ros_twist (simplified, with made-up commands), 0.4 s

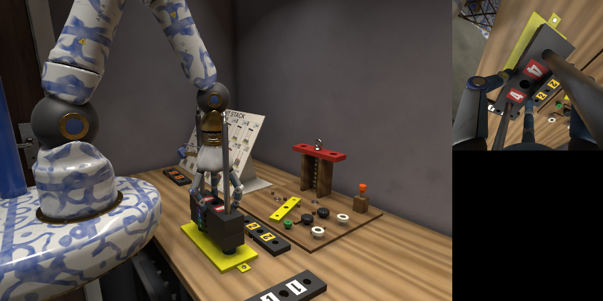R 343 -53 113, -2 1 -100, 100 3 -2, 76, tips 0 -34 148, 50 30 150, -38 25 147. Base. Camera 21 -615 431, 52 81 -28, 84 -54 -3

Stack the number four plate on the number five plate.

twist: {linear: {x: 0.000, y: 0.000, z: 0.000}, angular: {x: 0.00, y: 0.00, z: 0.00}}
gripper: {position: 0.100}
thumb: {thumb_x: 0.000, thumb_y: -0.115, thumb_z: 0.035}
index: {index_x: 0.029, index_y: 0.067, index_z: 0.006}
middle: {middle_x: -0.052, middle_y: 0.087, middle_z: 0.011}
cmd_vel: {linear: {x: 0.000, y: 0.000}, angular: {z: 0.000}}
